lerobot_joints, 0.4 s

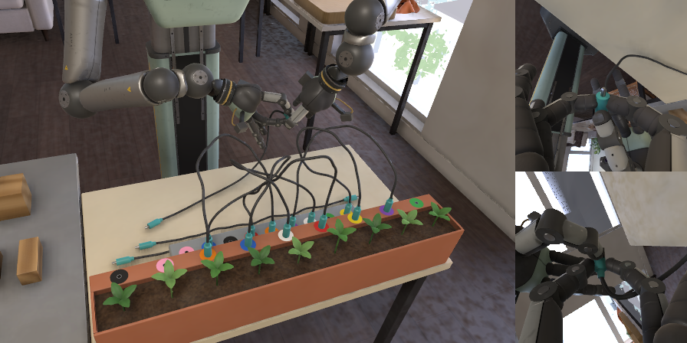R joints 12 19 -34 123 -55 -29 -122, 410 130 179, 25 88 -40, -35 -30 -88, 9, tips 0 -15 145, 23 102 130, 0 12 147, -23 99 132. L joints 103 42 -115 108 -63 33 -73, 417 142 165, -39 -32 -86, 65 -76 0, 6, tips 0 14 128, 23 -78 145, 0 -10 130, -23 -77 146. Torso joints 747. Base. Camera 1162 -278 711, -70 32 -64, 36 93 7
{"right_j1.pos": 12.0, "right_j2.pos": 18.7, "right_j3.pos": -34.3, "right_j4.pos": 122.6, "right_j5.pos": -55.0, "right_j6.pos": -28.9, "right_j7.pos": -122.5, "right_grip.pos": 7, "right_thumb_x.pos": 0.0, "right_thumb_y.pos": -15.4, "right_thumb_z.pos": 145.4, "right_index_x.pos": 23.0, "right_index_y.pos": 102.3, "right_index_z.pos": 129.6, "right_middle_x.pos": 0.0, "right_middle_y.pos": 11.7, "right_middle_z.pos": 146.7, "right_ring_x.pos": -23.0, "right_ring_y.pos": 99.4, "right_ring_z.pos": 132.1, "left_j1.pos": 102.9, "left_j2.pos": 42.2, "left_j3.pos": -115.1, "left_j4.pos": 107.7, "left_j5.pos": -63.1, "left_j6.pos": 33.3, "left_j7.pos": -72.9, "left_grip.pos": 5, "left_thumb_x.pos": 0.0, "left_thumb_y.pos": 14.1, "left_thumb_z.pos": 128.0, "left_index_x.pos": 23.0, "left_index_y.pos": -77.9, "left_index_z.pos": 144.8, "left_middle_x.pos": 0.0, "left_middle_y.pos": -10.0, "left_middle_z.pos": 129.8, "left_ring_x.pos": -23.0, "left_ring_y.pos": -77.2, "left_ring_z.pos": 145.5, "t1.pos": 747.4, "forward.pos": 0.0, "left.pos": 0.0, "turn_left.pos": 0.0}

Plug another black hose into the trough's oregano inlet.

{"right_j1.pos": 12.0, "right_j2.pos": 18.8, "right_j3.pos": -34.3, "right_j4.pos": 122.6, "right_j5.pos": -55.0, "right_j6.pos": -28.8, "right_j7.pos": -122.5, "right_grip.pos": 0, "right_thumb_x.pos": 0.0, "right_thumb_y.pos": 3.1, "right_thumb_z.pos": 137.6, "right_index_x.pos": 23.0, "right_index_y.pos": 91.0, "right_index_z.pos": 138.4, "right_middle_x.pos": 0.0, "right_middle_y.pos": -11.9, "right_middle_z.pos": 134.0, "right_ring_x.pos": -23.0, "right_ring_y.pos": 90.3, "right_ring_z.pos": 138.9, "left_j1.pos": 102.9, "left_j2.pos": 42.2, "left_j3.pos": -115.1, "left_j4.pos": 107.6, "left_j5.pos": -63.1, "left_j6.pos": 33.3, "left_j7.pos": -72.9, "left_grip.pos": 0, "left_thumb_x.pos": 0.0, "left_thumb_y.pos": -1.8, "left_thumb_z.pos": 117.4, "left_index_x.pos": 23.0, "left_index_y.pos": -78.6, "left_index_z.pos": 144.6, "left_middle_x.pos": 0.0, "left_middle_y.pos": 15.9, "left_middle_z.pos": 110.6, "left_ring_x.pos": -23.0, "left_ring_y.pos": -77.1, "left_ring_z.pos": 145.6, "t1.pos": 747.3, "forward.pos": 0.0, "left.pos": -0.1, "turn_left.pos": 0.0}
